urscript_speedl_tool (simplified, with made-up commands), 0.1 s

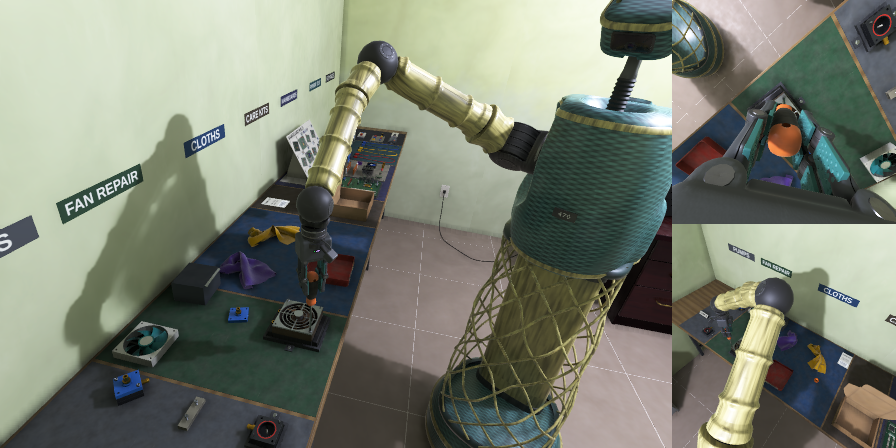R -28 627 812, -1 100 0, -93 -1 -37, 31. Base. Camera 858, 3 48 88, 100 -6 0

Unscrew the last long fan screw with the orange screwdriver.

speedl(in_tool([0.000, 0.000, 0.000, 0.00, -0.04, -2.00]), a=5)
rq_move(255)
set_base([0.000, 0.000, 0.00])
